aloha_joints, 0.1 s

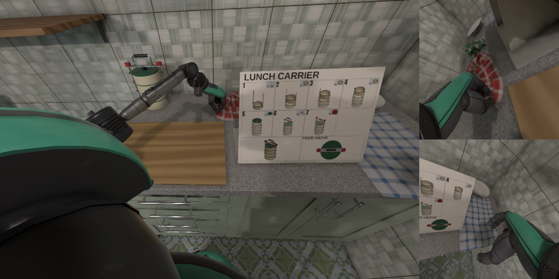R joints 112 51 -86 97 -104 81 -131, 559 -197 1193, 0 0 -100, 100 -2 0, 70, tips 15 4 124, 24 89 125, 6 89 125, -10 40 66, -21 39 59. L joints 44 56 -27 76 81 -66 -43, 578 402 959, 10 7 -99, -76 65 -3, 0, tips 16 -42 123, 17 -54 124, 7 -46 62, -10 -43 56, -22 -42 51. Torso joints 303. Base. Head 38 42. Camera 95 52 1361, 54 46 -71, 61 -79 -4
[0.767, 0.983, -0.474, 1.328, 1.409, -1.145, -0.750, 0.00, 0.016, -0.042, 0.123, 0.017, -0.054, 0.124, 0.007, -0.046, 0.062, -0.010, -0.043, 0.056, -0.022, -0.042, 0.051, 1.956, 0.884, -1.507, 1.701, -1.813, 1.418, -2.292, 0.73, 0.015, 0.004, 0.124, 0.024, 0.089, 0.125, 0.006, 0.089, 0.125, -0.010, 0.040, 0.066, -0.021, 0.039, 0.059, 0.303, 0.000, 0.000, 0.000, 0.661, 0.733]

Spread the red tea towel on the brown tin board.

[0.668, 1.091, -0.431, 1.417, 1.479, -1.121, -0.696, 0.00, 0.019, -0.063, 0.113, 0.021, -0.032, 0.113, 0.007, -0.046, 0.062, -0.010, -0.043, 0.056, -0.021, -0.041, 0.052, 1.958, 0.884, -1.507, 1.701, -1.813, 1.419, -2.292, 0.73, 0.015, 0.004, 0.124, 0.024, 0.089, 0.125, 0.006, 0.089, 0.125, -0.010, 0.040, 0.066, -0.021, 0.039, 0.059, 0.302, 0.000, 0.000, -0.001, 0.661, 0.733]
